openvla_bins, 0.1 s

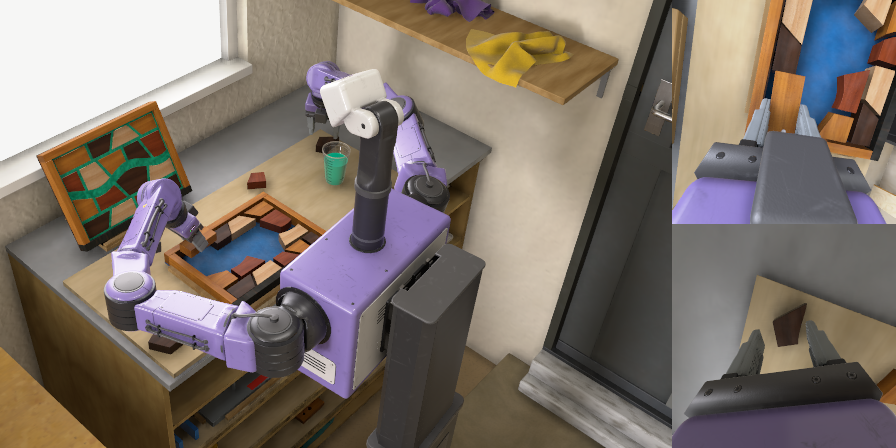R -34 -265 2415, -1 59 81, 98 18 -12, 60. L -336 39 2020, 23 46 86, 79 43 -44, 38. Base. Camera 1457, 5 -75 -65

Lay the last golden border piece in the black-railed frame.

128 128 128 128 128 128 162 128 128 128 128 128 128 97 128 128 128
